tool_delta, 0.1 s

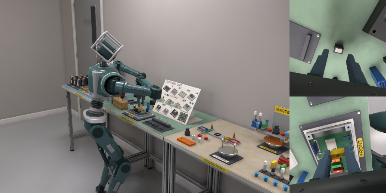R -33 773 2391, 0 100 -1, -80 0 -59, 28. L -28 815 2726, 0 100 0, 74 0 -67, 39. Base. Camera 880, 0 28 96, 100 0 0

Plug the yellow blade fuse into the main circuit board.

R439488499500499500490 L500500500 B500500500
